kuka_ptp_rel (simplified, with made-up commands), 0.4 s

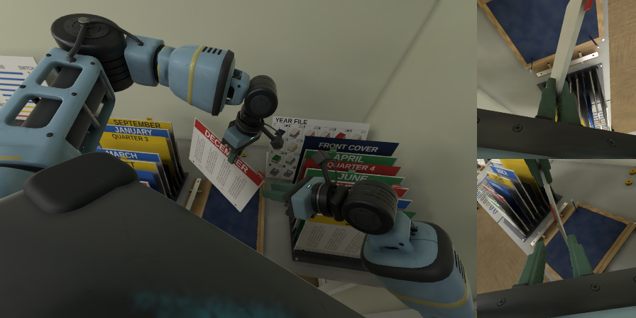R joints 53 18 -52 119 60 -66 8, 368 95 307, 12 84 -53, 93 -28 -23, 30. L joints 124 37 -116 109 103 -92 -36, 409 236 320, -10 30 -95, -97 18 16, 5. Torso joints 504. Base. Head 30 45. Camera 102 40 681, 61 35 -71, 50 -87 0

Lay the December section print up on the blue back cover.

R: PTP_REL {A1 3.16, A2 -5.52, A3 -2.61, A4 -8.80, A5 1.38, A6 1.77, A7 -7.01}
L: PTP_REL {A1 0.12, A2 -1.35, A3 0.29, A4 0.72, A5 -0.36, A6 -0.57, A7 -0.08}
L: GRIP(0.0)
